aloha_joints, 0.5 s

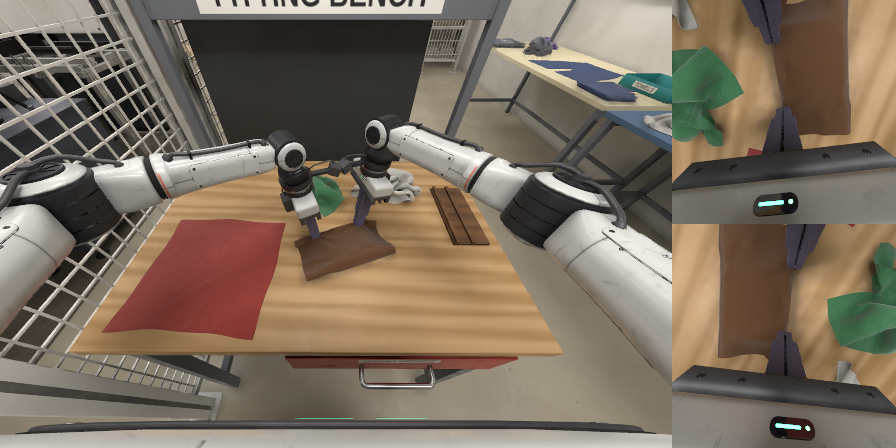R joints 77 10 -80 51 83 -85 -70, 582 -66 891, -4 13 -99, 94 34 0, 2. L joints 81 20 -91 76 85 -76 -14, 537 58 889, 5 -13 -99, -94 -34 0, 2. Torso joints 402. Base. Head 0 49. Camera 148 0 1368, 66 0 -75, 0 -100 0
[1.418, 0.354, -1.597, 1.333, 1.483, -1.324, -0.246, 0.01, 1.349, 0.181, -1.394, 0.898, 1.442, -1.491, -1.220, 0.01, 0.402, 0.000, 0.000, 0.000, -0.001, 0.850]

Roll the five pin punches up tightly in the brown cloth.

[1.406, 0.350, -1.598, 1.314, 1.478, -1.313, -0.261, 0.00, 1.340, 0.169, -1.396, 0.873, 1.436, -1.479, -1.234, 0.00, 0.402, 0.000, 0.000, 0.000, -0.001, 0.849]
